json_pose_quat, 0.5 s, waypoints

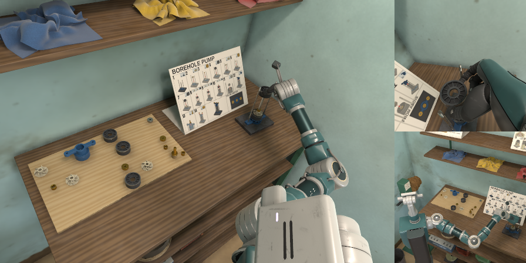R 5 -855 204, 46 -46 -76, -71 -70 0, 35, tips 15 11 124, 15 77 125, 6 45 63, -10 42 56, -22 42 51. Base. Camera 226 129 886, 4 -69 -72, -98 -18 12
{"arm": {"position": [0.005, -0.855, 0.204], "rotation": [0.134, 0.865, -0.362, 0.320], "gripper": 0.035, "thumb": [0.015, 0.011, 0.124], "index": [0.015, 0.077, 0.125], "middle": [0.006, 0.045, 0.063], "ring": [-0.010, 0.042, 0.056], "little": [-0.022, 0.042, 0.051]}, "base": [0.000, 0.000, 0.000]}

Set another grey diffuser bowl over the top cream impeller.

{"arm": {"position": [0.005, -0.855, 0.134], "rotation": [0.133, 0.865, -0.363, 0.320], "gripper": 0.020, "thumb": [0.015, 0.024, 0.123], "index": [0.016, 0.067, 0.123]}}
